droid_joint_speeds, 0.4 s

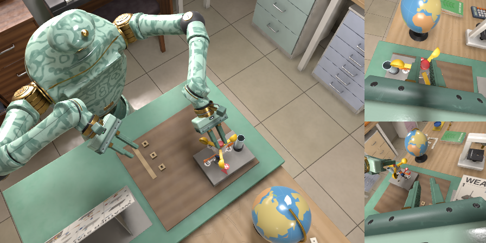R joints 133 46 -82 116 -130 87 31, 576 -129 357, 77 28 -58, 34 -94 0, 22. L joints 130 27 -108 82 -118 62 34, 733 119 238, 71 -16 -69, -22 -98 0, 20. Torso joints 195. Camera 940 -242 1201, -34 31 -89, 73 69 -4

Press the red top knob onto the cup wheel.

[0.00, 0.00, 0.00, 0.00, 0.00, 0.00, 0.00, 0.80, -0.02, 0.02, 0.00, 0.03, -0.03, -0.03, 0.04, 0.89, 0.000]
